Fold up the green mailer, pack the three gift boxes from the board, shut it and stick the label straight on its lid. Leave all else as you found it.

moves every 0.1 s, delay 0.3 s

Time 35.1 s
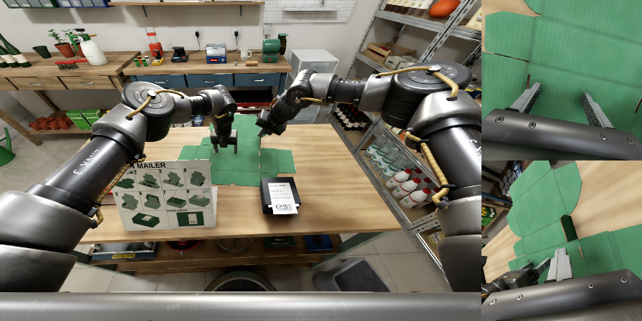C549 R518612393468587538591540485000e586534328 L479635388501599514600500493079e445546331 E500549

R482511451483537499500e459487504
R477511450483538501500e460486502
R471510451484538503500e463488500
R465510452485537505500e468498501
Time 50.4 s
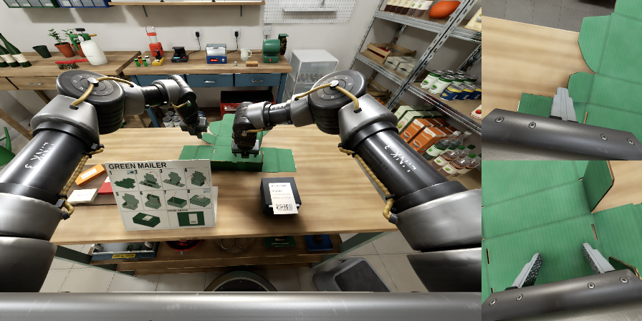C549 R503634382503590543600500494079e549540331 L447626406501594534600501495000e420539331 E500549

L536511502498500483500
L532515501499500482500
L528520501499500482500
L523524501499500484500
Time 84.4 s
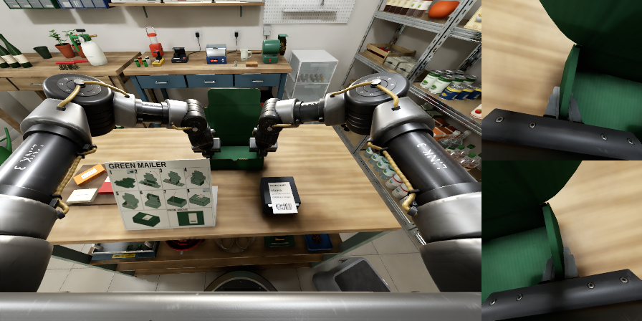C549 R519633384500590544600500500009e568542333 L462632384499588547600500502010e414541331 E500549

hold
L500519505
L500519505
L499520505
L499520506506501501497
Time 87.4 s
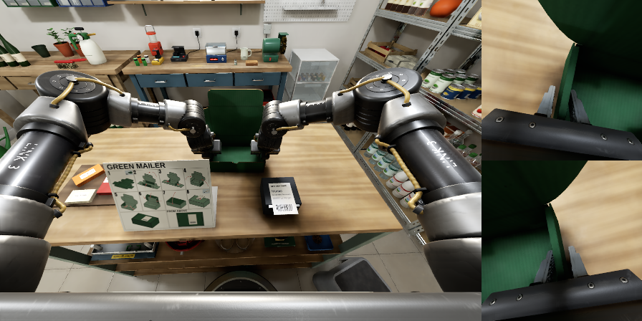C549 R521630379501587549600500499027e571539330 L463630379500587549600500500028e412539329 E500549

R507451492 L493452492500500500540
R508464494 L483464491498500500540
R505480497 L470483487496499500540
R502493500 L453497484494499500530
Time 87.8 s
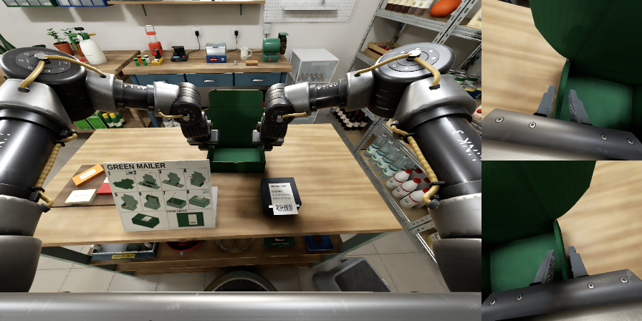C549 R522614377500587550600500500027e574529328 L463614378500587550600500500028e411530327 E500549

R501498501500501500503 L442503481493499500500
R512500500 L437503478492500500500e447500474
R527498500500500500500 L439501477492500500500e450499471
R547497501 L444500479492499500500e456501471
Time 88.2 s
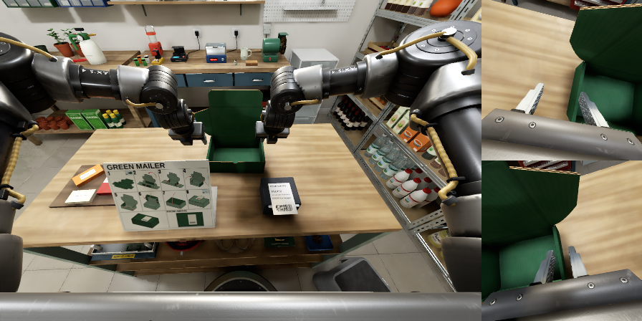C549 R524606376501587550600500500027e576521326 L448607372500589545600500501074e398522321 E500549

R556497501 L448501480492499500500e461502471
R543498501 L445501480492499501500
R520499501 L439500478492499500500
R504499500 L435501477492499500500
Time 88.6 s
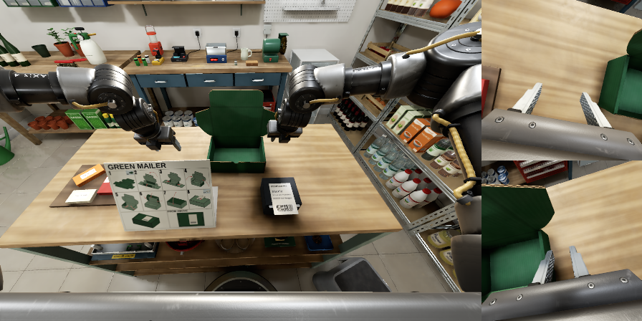C549 R535605376501587550600500499030e587521324 L426607364500593536600499501074e378523310 E500549

L434503477492499500500
R499500500 L438507478492499500500
L443514479492499500500e479510473
L447524480492499500500e484512479
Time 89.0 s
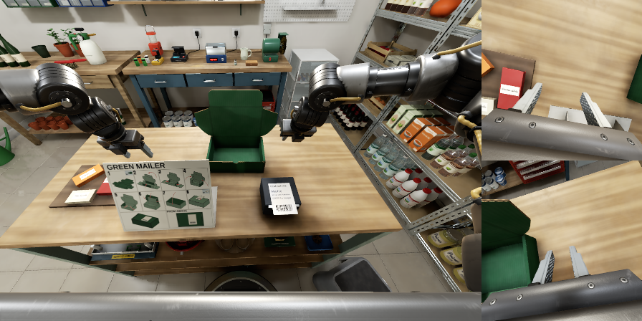C549 R546604376501587550600500499030e597521320 L398607354500597524600500502074e361525296 E500549

L452529482493499500500
L468522488
L486510495498500501500
R501500500500499500500
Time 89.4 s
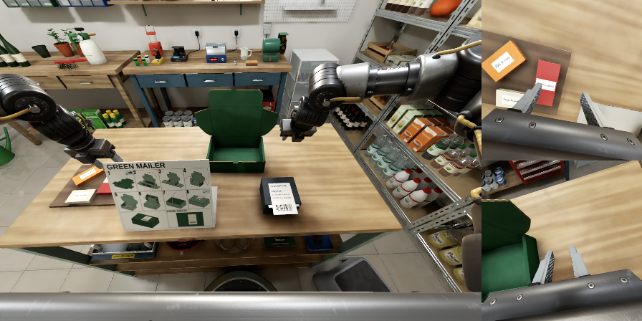C549 R546604377501587550600500499030e597521320 L374614346500599513600499504074e351529284 E500549

hold
R501501500500500500500
hold
R499500499
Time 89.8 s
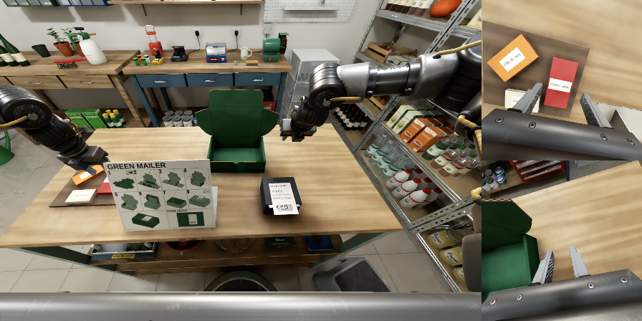C549 R546604377500587550600500500030e597521320 L369618343500600510600500504074e350532282 E500549

hold
hold
R501500500 L501498498
L501498497
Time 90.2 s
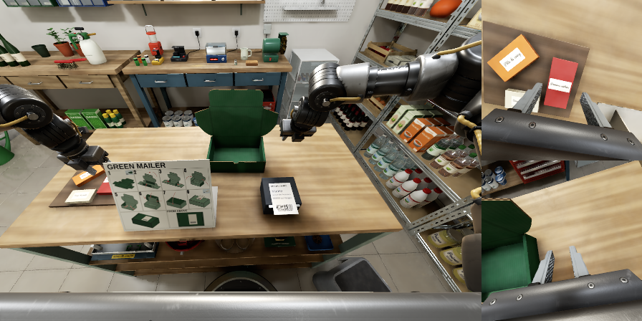C549 R546604376501587550600499500030e597521320 L369619343500600510600500504074e350532282 E500549

hold
hold
hold
L500502500
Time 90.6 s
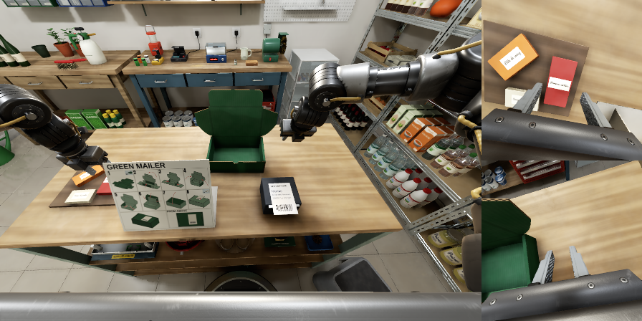C549 R546604376501587550600499500030e597521320 L369618343499599510600500504074e350532281 E500549

L498513499
L496525499
L497527499
L499521500
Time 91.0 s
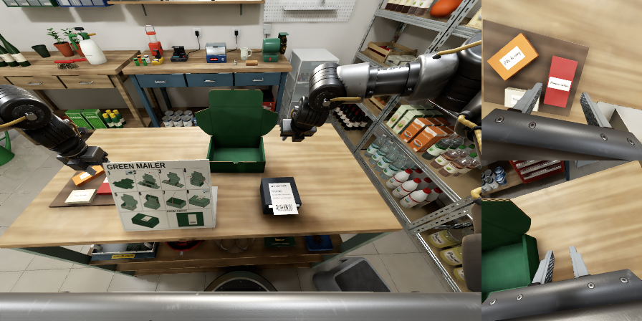C549 R546604376501587550600499500030e597521320 L369619343499599510600500504074e349532281 E500549

L500514501501500500500
L500511500
L500509500
L500508499e499508500
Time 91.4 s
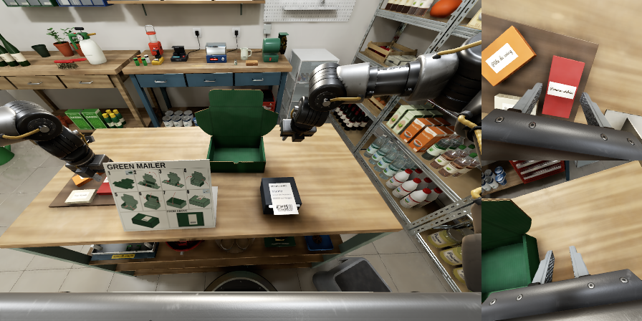C549 R546604376501587550600499500030e597521320 L368629342500600510600500504074e350536282 E500549

hold
hold
L500500500
L501500500500500500477
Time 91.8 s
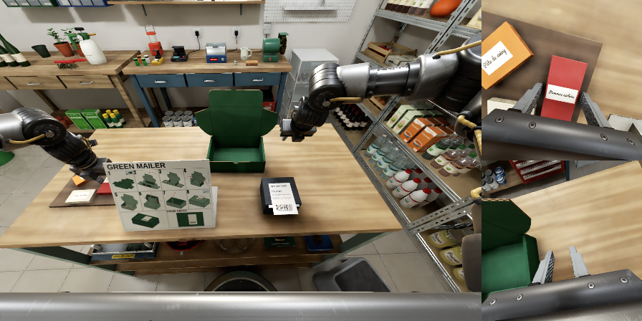C549 R546605376501587550600499500030e597521320 L368632343499599510600500504074e349539283 E500549

hold
L500500500
hold
hold
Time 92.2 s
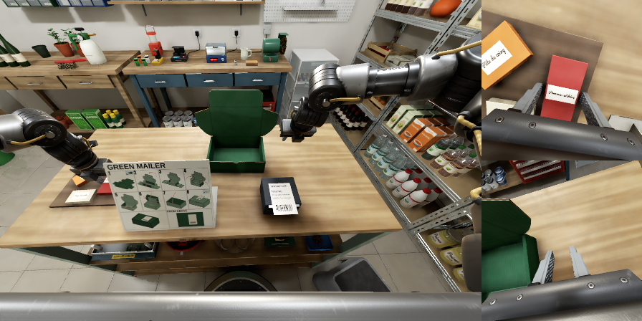C549 R546605376501587550600499500030e597521320 L368633343499599511600500504074e349540283 E500549

hold
hold
L500500500500500500493
L500500500500500500504
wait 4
L501479500500501500500
L504459500500504500500
L519451504500511500500
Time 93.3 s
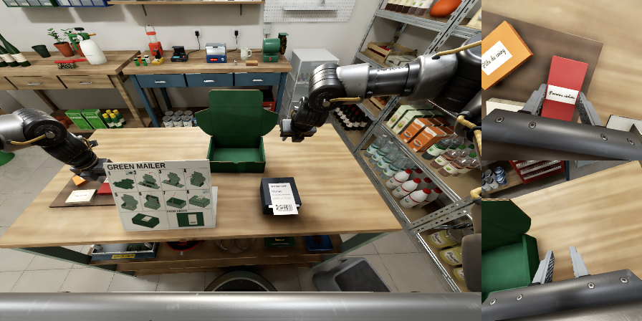C549 R546605376501587550600499500030e597521320 L368633343500599511600500504057e349540283 E500549

L536455509500518500500
L551464513499520500500
L560472516499520500500e527472531
L563482517500521500500e532472534
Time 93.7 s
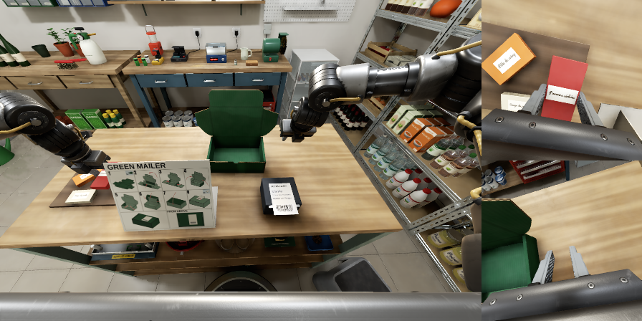C549 R546605376501587550600499500030e597521320 L371620343501599511600500497057e349535282 E500549

L563490516500522500500e534479534
L565496515500524499500e537488536
L567498516500525499500e540492536
L567499517500526500500e543494535
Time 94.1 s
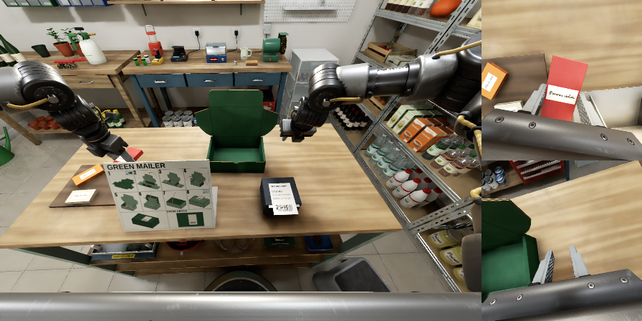C549 R546605376501587550600499500030e597521320 L391608348503599510596500472057e359524293 E500549

L567500517500526500500e547495534
L567500517500526499500
L566499516500526499500
L565500516501525500500
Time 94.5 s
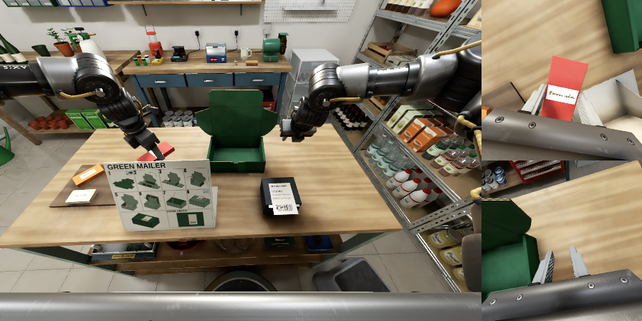C549 R546605376501587550600499500030e597521320 L418607355506599508580500441057e376520308 E500549

L565500516501525500500
L565502516500525500500
L566505516500526499500
L564509515501525499500
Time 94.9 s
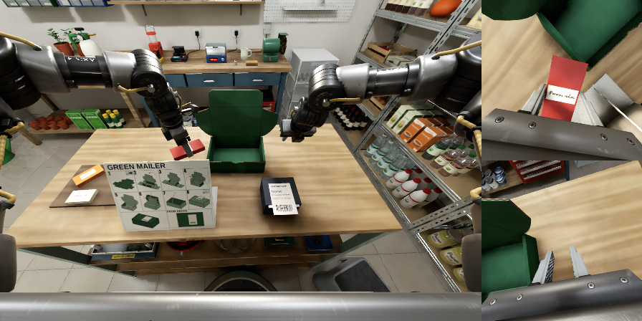C549 R546605376501587550600499500030e597521320 L445607362509600505552500415057e399519321 E500549

L559510514501523500500
L537507509501515500500
L516503504
hold
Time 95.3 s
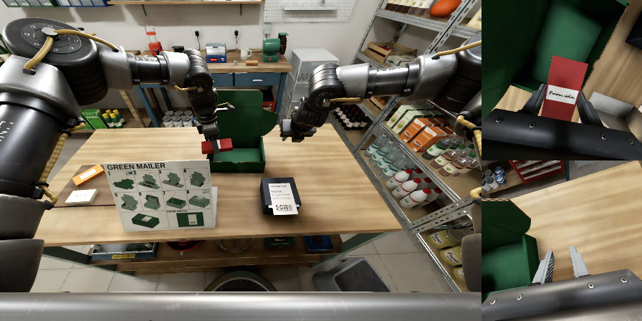C549 R546605376501587550600499500030e597521320 L473609369510599501518499402057e426521327 E500549

hold
L498499500500500500500
hold
hold
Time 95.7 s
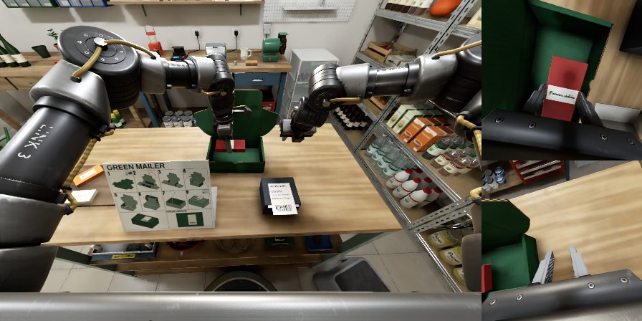C549 R546605376501587550600500500030e597521320 L486611372510599500500500400057e437523328 E500549

L499518501
L498535502
L499542502
L500535503
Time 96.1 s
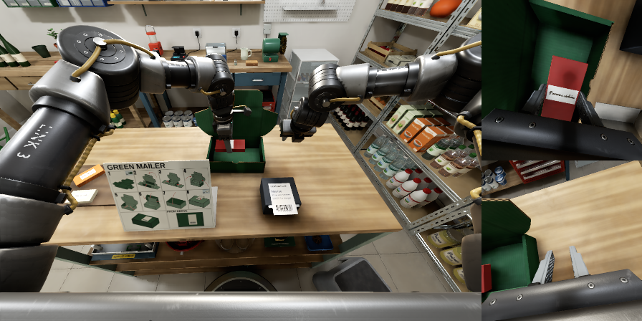C549 R546605376501587550600500500030e597521320 L486611372510599500500500400057e437523328 E500549

L500528501
L500521500
L500514500
L500510500
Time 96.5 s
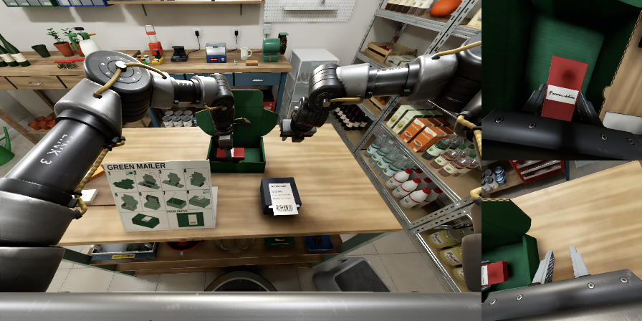C549 R546605376501587550600499500030e597521320 L486626373510599500500500400057e439533330 E500549

L500507500
L500504500500500500514
hold
hold
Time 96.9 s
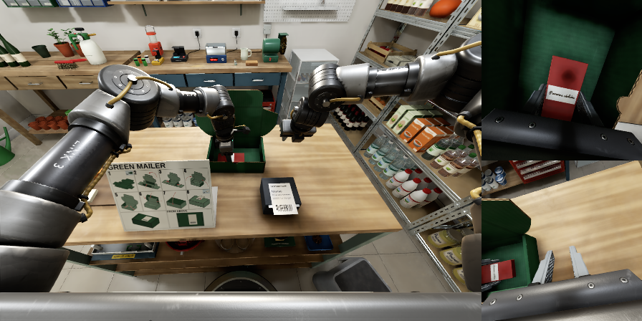C549 R546605376501587550600499500030e597521320 L486633373510599500500500400057e439538331 E500549

hold
hold
hold
hold
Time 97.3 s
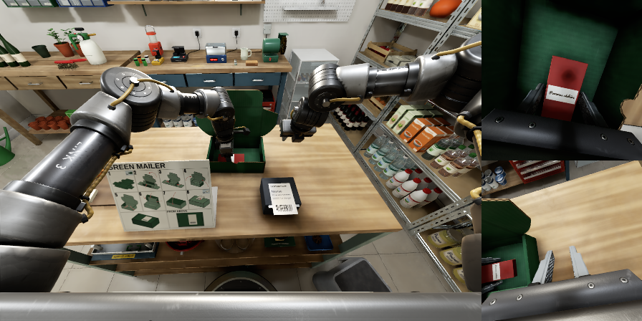C549 R546605376501587550600499500030e597521320 L486634373510599500500500400071e439539331 E500549

hold
L499500500
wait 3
L500477499
L500453499
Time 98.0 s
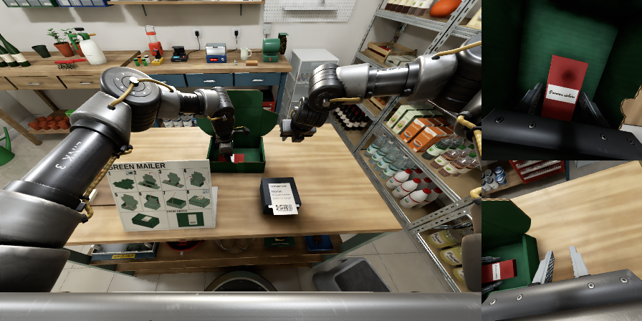C549 R546605376501587550600499500030e597521320 L486634373510599500500500400071e439539331 E500549

L500440500
L499445499
L493461499500497500500
L482478498499494500500
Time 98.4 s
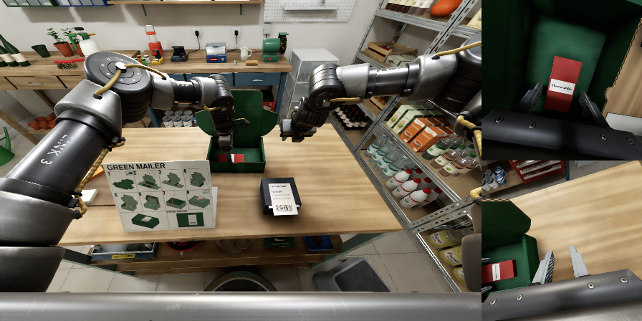C549 R546605376501587550600499500030e597521320 L485622373510599500500500400071e438533330 E500549

L461492494499492500500
L442496492500491500500
L430499489500490500500
L429498488500490500500
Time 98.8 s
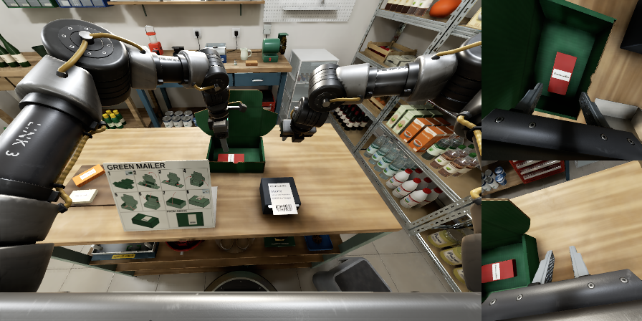C549 R546605376500587550600500500030e597521320 L482608372510599501504500400071e433521328 E500549

L431499488499490500500
L432500489499489500500
L431500489499488500500
L430500489500488501500
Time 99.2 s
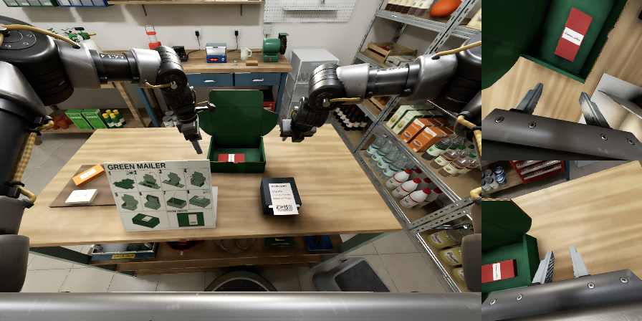C549 R546605376501587550600499500030e597521320 L453607368510599503519501402071e408519324 E500549

L430500489500488501500e455500472
L430500489500488500500e458500470
L431499489500488500500
L431499489500488500500
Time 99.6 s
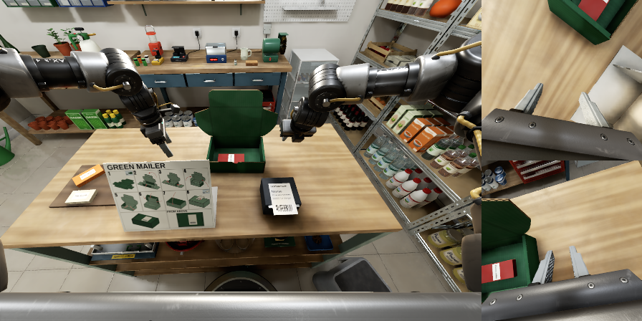C549 R546605376501587550600499500030e597521320 L424607363510599504536500407071e385520314 E500549

L431500489499489501500
L431501489499489501500
L432502489500488500500
L432504489500488500500
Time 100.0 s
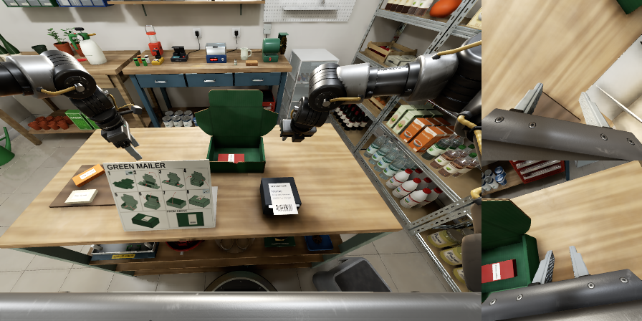C549 R546605376501587550600500500030e597521320 L394607359509599506551500414071e368521301 E500549

L432510489500488501500
L434517490500489501500
L436523490500489501500
L441525491500490501500
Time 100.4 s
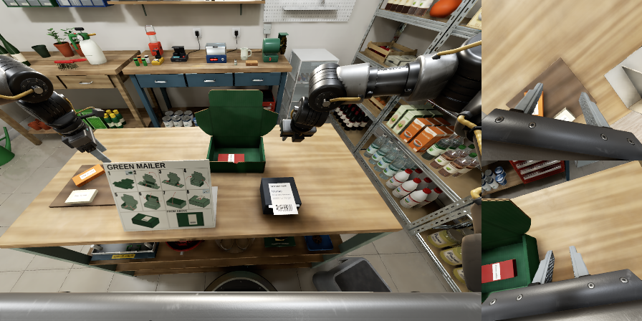C549 R546605376501587550600499500030e597521320 L366608354509599507565499424071e358524291 E500549

L462517495500494501500e496518499
L484507498500497501500
hold
L502499501
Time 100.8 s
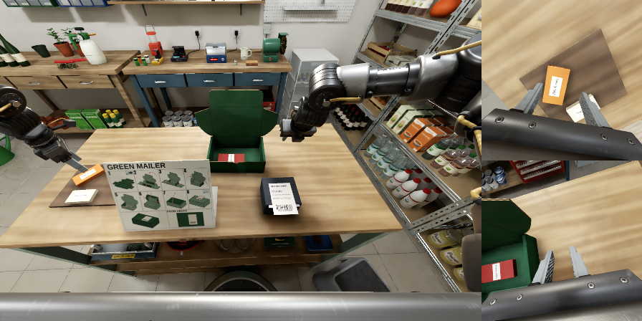C549 R546605376501587550600499500030e597521320 L341617350507599507576499434071e354531288 E500549

hold
hold
hold
L500514500
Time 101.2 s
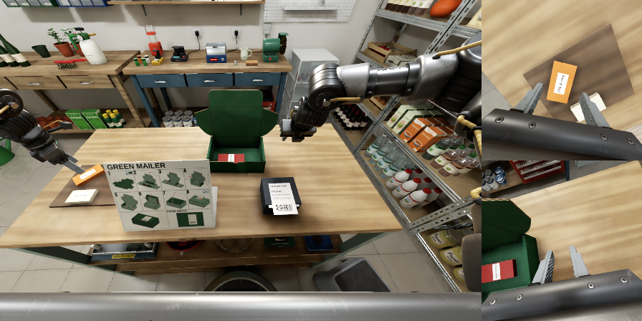C549 R546605376501587550600500500030e597521320 L339618350507599508576500435071e353534288 E500549

L500526500501500500500
L500528499
L500521500e497516499
L500515500
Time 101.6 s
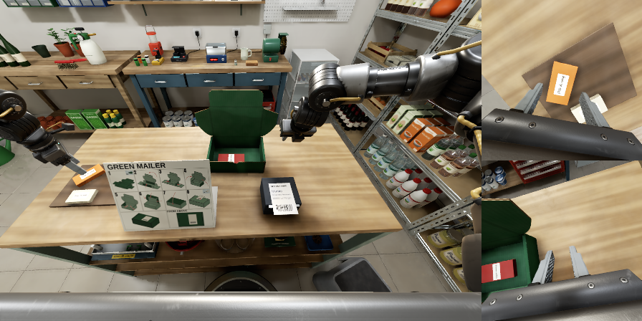C549 R546605376501587550600499500030e597521320 L339620350507600508576500435071e353535288 E500549

L500512499
L500509500
L500507500
L500504500
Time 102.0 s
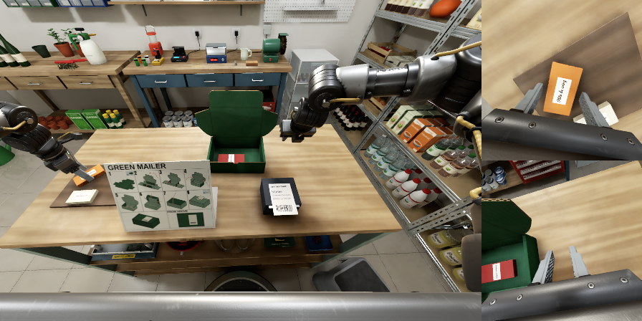C549 R546605376501587550600499500030e597521320 L339630350507599508576500435071e353542288 E500549

hold
hold
L500500500500501500478
hold
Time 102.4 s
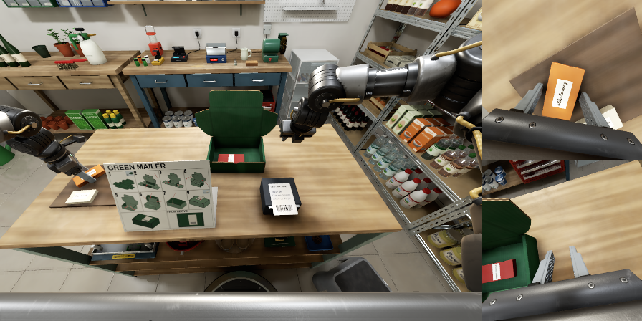C549 R546605376501587550600499500030e597521320 L339633350507599508576500435071e353543289 E500549

hold
hold
hold
L500500500500499500492
hold
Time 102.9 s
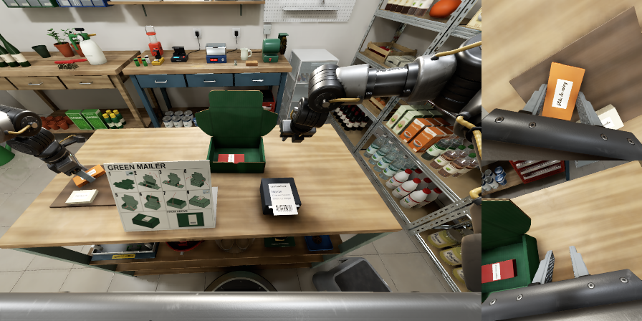C549 R546605376501587550600499500030e597521320 L339633350507599508576500435055e353543289 E500549

L501500500500500500500
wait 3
L500479500
L503459500500502500500
L518453503500505500500
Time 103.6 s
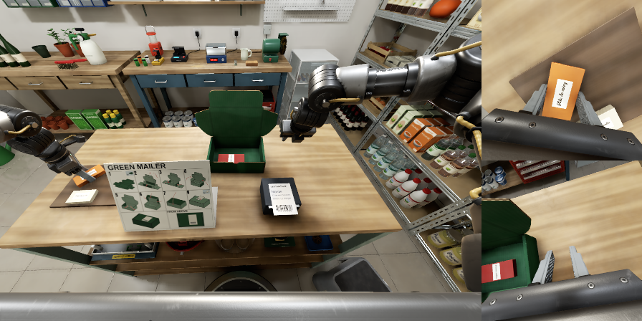C549 R546605376501587550600499500030e597521320 L339633350507599508576500435055e353543289 E500549

L535458505500508500500
L550466508500510500500
L559473510500510500500
L564480511500509500500e513480512
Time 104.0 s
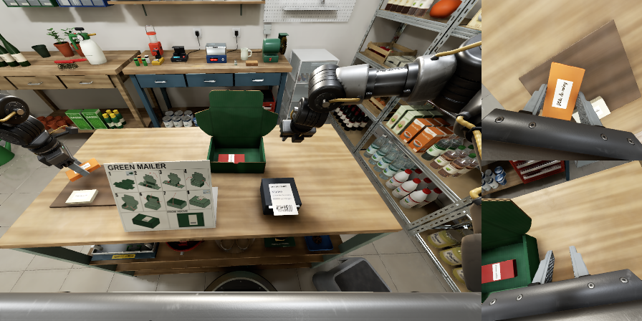C549 R546605376501587550600499500030e597521320 L342621350507599508574500433055e352537287 E500549

L566485511500509499500e517481517
L567491509499510499500e519486520
L568496510500511500500
L568500510500511500500
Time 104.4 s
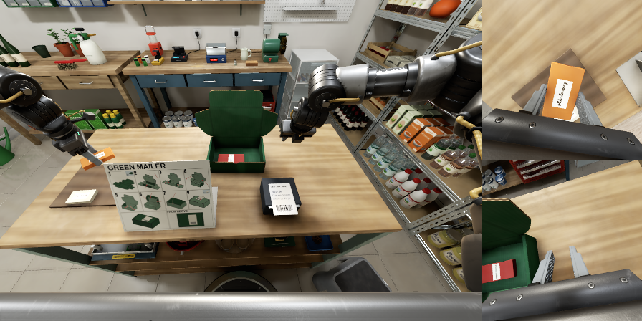C549 R546605376501587550600499500030e597521320 L364609354507599508564501423055e355530289 E500549

L568501510500511499500
L568500510500512499500
L568499511500512499500
L568499510500511500500
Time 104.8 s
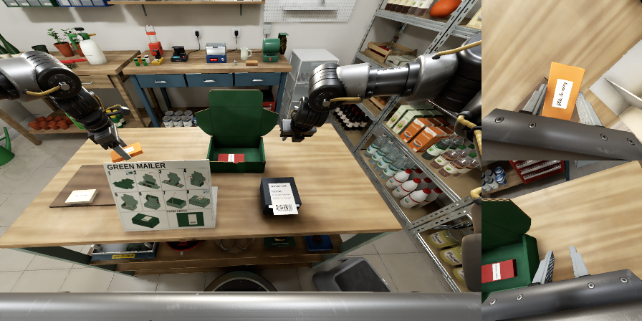C549 R546605376501587550600499500030e597521320 L388607358508599506554501416055e364525299 E500549

L568499510500511500500e545494529
L567499510500512500500e548494527
L566499511500512499500e550497525
L567500510500511499500
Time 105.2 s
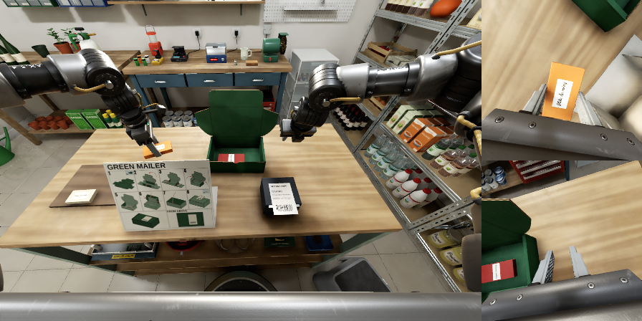C549 R546605376501587550600499500030e597521320 L420607363509599504537501407055e379524311 E500549

L566501510501511500500
L566504510501511500500
L566506510500511500500
L566508510500511500500
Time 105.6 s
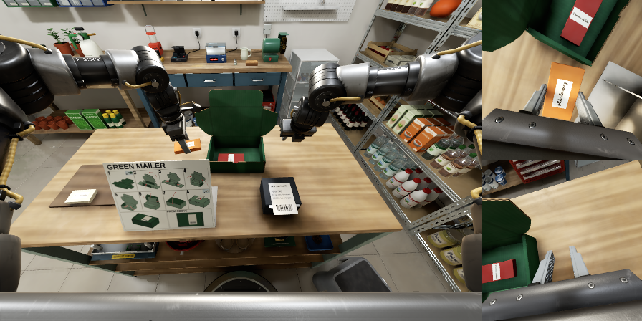C549 R546605376501587550600499500030e597521320 L444607366510599502523500403055e400522322 E500549

L560509508500510500500
L539506505501507499500
L515502502
L501499501
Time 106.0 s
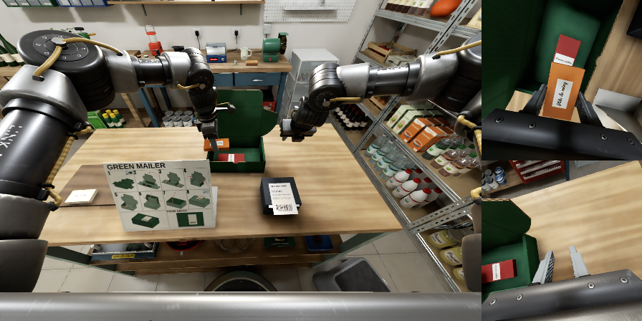C549 R546605376501587550600499500030e597521320 L472609371510599501507500400055e426525328 E500549

L498499500500500500500
hold
hold
hold
